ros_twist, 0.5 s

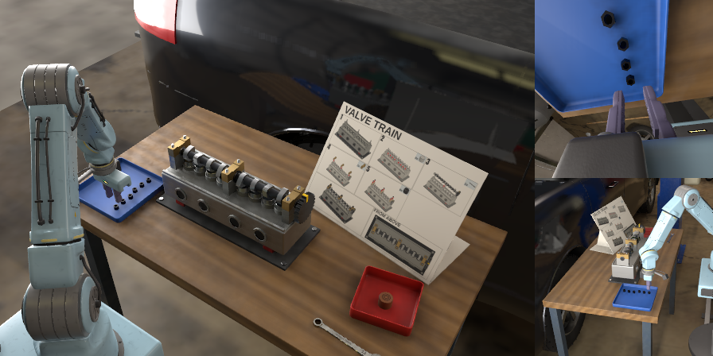R 432 318 54, 1 -1 -100, 0 -100 1, 25. Base. Camera -224 -666 1030, 63 44 -64, 57 -82 0

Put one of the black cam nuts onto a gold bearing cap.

twist: {linear: {x: -0.003, y: 0.001, z: -0.035}, angular: {x: 0.00, y: 0.00, z: 0.00}}
gripper: {position: 0.025}
cmd_vel: {linear: {x: 0.000, y: 0.000}, angular: {z: 0.000}}
